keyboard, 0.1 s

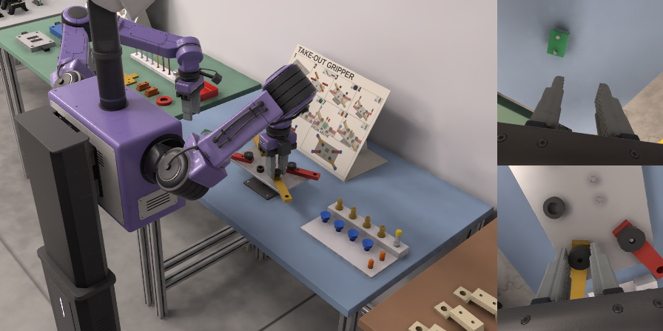R 90 991 1440, 0 100 0, 87 0 48, 27. L -169 967 1727, 0 100 0, -41 0 -91, 40. Base. Camera 1938, 1 56 83, 100 -1 0

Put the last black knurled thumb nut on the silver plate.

R> q5 z10
